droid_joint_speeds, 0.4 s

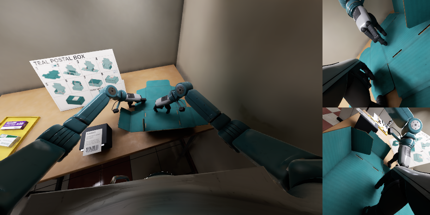R joints 40 14 -39 76 57 -70 -46, 495 -50 857, 2 -1 -100, 24 97 0, 33, tips 16 14 124, 15 80 125, 6 43 74. L joints 48 17 -44 56 74 -53 -69, 575 103 839, 20 -6 -98, -25 96 -11, 27, tips 16 -17 107, 16 -76 107, 6 -44 74. Torso joints 369. Base. Head -6 54. Camera 118 -7 1416, 59 -6 -81, -10 -99 0

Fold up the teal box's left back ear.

[0.00, 0.00, 0.00, 0.00, 0.00, 0.00, 0.00, 0.81, 0.000, -0.002, -0.001, 0.000, 0.000, 0.000, 0.000, 0.000, 0.000, 0.01, -0.02, -0.01, 0.00, -0.02, 0.01, 0.03, 0.72, 0.000, 0.000, 0.000, 0.000, 0.000, 0.000, 0.000, 0.000, 0.000, 0.000, 0.000, 0.000, 0.000, 0.00, 0.00]
